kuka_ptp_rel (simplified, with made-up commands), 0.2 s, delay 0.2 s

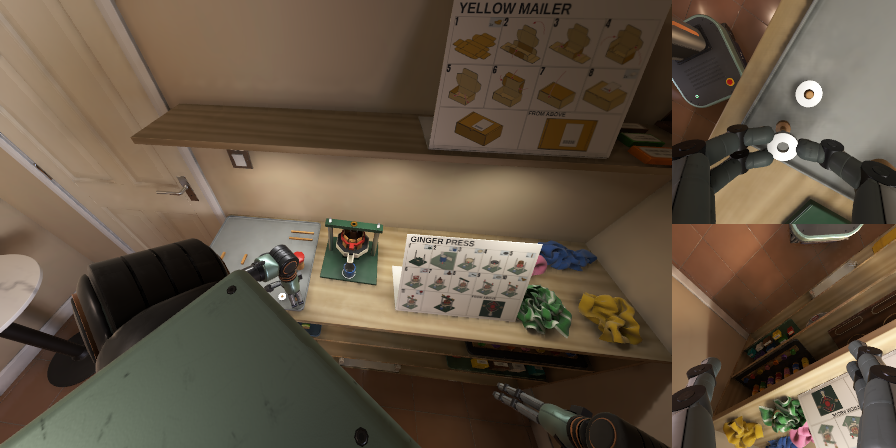R joints -8 10 119 9 -96 -85, 420 -269 1036, 25 0 -97, 0 100 0, 126, tips 0 -75 146, 12 74 147, -12 74 147. L joints -24 37 100 35 -73 -109, 288 415 899, 0 0 -100, 42 91 0, 19, tips 0 19 129, 12 -17 130, -12 -17 130. Torso joints 945. Base. Head 41 48. Camera 111 53 1705, 50 44 -74, 66 -75 0

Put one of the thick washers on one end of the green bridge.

L: PTP_REL {A1 2.77, A2 0.17, A3 3.87, A4 0.28, A5 -5.73, A6 10.00}
L: GRIP(3.9)
